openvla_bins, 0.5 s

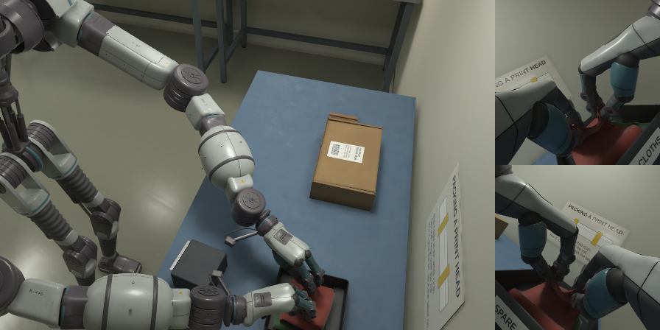R 134 362 1044, 63 49 60, 78 -47 -42, 0, tips 23 57 150, 30 75 156, 5 70 156. L 156 309 1090, 45 84 30, -58 3 81, 0, tips 23 -55 150, 30 -74 156, 6 -70 155. Base. Camera 1939, 0 -68 -74

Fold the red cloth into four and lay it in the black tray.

123 128 131 128 128 129 0 128 128 128 128 128 128 128 128 128 124 128 130 128 128 128 0 128 128 128 128 128 128 128 128 128 128 128 128
